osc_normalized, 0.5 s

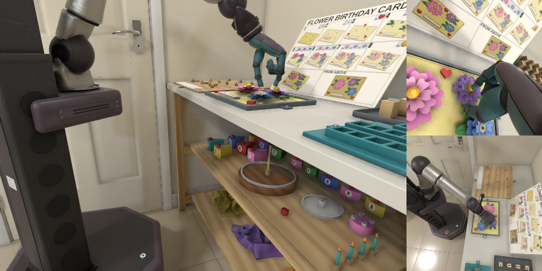R 350 -493 837, 1 -1 -100, 53 -85 1, 17, tips 15 24 125, 15 69 126, 6 43 75, -10 40 66, -21 39 60. Base. Camera -352 -697 901, 81 50 -31, 52 -85 0

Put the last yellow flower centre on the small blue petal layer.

[0.002, -0.004, 0.054, 0.000, 0.000, 0.000, 0.64, 0.000, 0.000, 0.000, 0.001, -0.017, -0.006, 0.000, 0.000, 0.000, 0.000, 0.000, 0.000, 0.000, 0.000, 0.000, 0.000, 0.000, 0.000]
